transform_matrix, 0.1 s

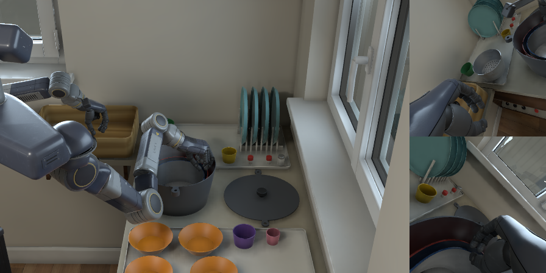R 626 -223 114, 11 -20 -97, 69 -69 22, 5, tips 15 37 124, 23 56 125, 6 57 125, -10 41 61, -21 39 55. L 503 141 192, 0 0 -100, -98 17 0, 17, tips 15 -31 124, 24 -63 125, 6 -63 125, -10 -40 66, -21 -39 60. Base. Camera -705 -1154 1206, 71 49 -51, 57 -82 1
right matrix: 0.712 0.694 0.110 0.626 0.700 -0.685 -0.202 -0.223 -0.065 0.220 -0.973 0.114; gripper: 0.005; thumb: 0.015 0.037 0.124; index: 0.023 0.056 0.125; middle: 0.006 0.057 0.125; ring: -0.010 0.041 0.061; little: -0.021 0.039 0.055
left matrix: -0.175 -0.985 -0.002 0.503 -0.985 0.175 -0.005 0.141 0.005 0.002 -1.000 0.192; gripper: 0.017; thumb: 0.015 -0.031 0.124; index: 0.024 -0.063 0.125; middle: 0.006 -0.063 0.125; ring: -0.010 -0.040 0.066; little: -0.021 -0.039 0.060
base: 0.000 0.000 0.000

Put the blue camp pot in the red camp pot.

right matrix: 0.712 0.694 0.110 0.625 0.700 -0.686 -0.202 -0.223 -0.065 0.220 -0.973 0.116; index: 0.024 0.058 0.125; middle: 0.006 0.058 0.125; ring: -0.010 0.041 0.062; little: -0.021 0.039 0.056
left matrix: -0.175 -0.985 -0.002 0.503 -0.985 0.175 -0.003 0.141 0.004 0.002 -1.000 0.192; little: -0.021 -0.039 0.059
